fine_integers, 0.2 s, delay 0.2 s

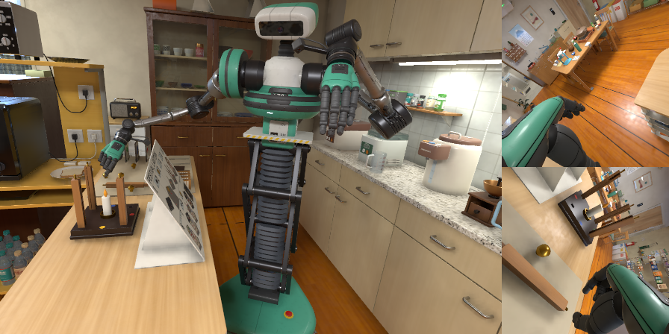R 189 -708 921, 15 -39 -91, 94 35 0, 21, tips 15 22 124, 15 71 126, 7 44 74, -10 40 66, -22 39 59. L 535 167 1268, 0 0 -100, -100 0 0, 96, tips 15 12 123, 21 -106 124, 4 -106 125, -13 -107 122, -28 -104 102. Base. Camera 1182 142 1367, -93 -20 -32, -23 97 6
18854,-70772,92118,15748,22686,-3466,2073,1512,2202,12434,1512,7144,12572,659,4407,7370,-1015,4020,6569,-2178,3939,5905,53459,16704,126806,22201,-22206,-6,9600,1505,1198,12309,2112,-10564,12424,400,-10618,12530,-1256,-10691,12154,-2816,-10435,10223,0,0,0

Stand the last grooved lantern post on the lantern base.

18586,-71016,90424,15449,22880,-3493,2057,1526,2194,12433,1505,7154,12570,655,4355,7380,-1026,3993,6505,-2156,3937,5908,53498,16721,126789,22200,-22205,-13,9600,1503,1197,12309,2112,-10564,12424,400,-10618,12530,-1256,-10691,12154,-2816,-10435,10223,-4,9,0
